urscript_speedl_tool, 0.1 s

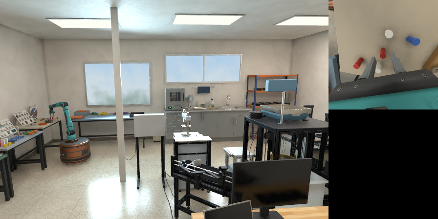R -2580 826 4340, 0 100 1, -84 0 -54, 42. Base. Camera 897, 0 16 99, 100 1 0

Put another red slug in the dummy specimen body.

speedl(in_tool([-0.005, -0.004, 0.062, 0.00, 0.00, 0.00]), a=5)
rq_move(158)
set_base([0.000, 0.000, 0.00])
